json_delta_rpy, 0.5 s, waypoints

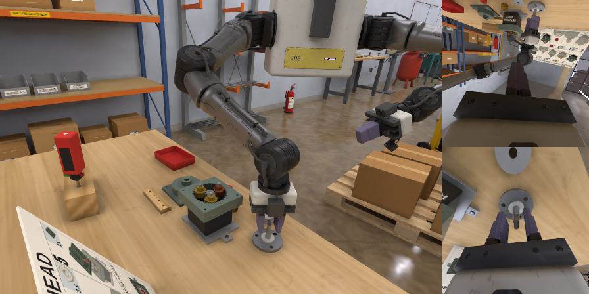R 583 -208 54, 0 0 -100, -2 100 0, 30. L 442 39 230, 23 -88 -43, 97 25 0, 0. Base. Camera 1073 -327 467, -91 0 -41, -1 100 2

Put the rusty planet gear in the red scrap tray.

{"right": {"position": {"x": -26.9, "y": -64.3, "z": 83.3}, "rotation": {"roll": 0.0, "pitch": 0.2, "yaw": 0.0}}, "left": {"position": {"x": 0.1, "y": -0.5, "z": 0.1}}, "base": {"forward": 0.1, "left": 0.1, "turn_left": 0.0}}
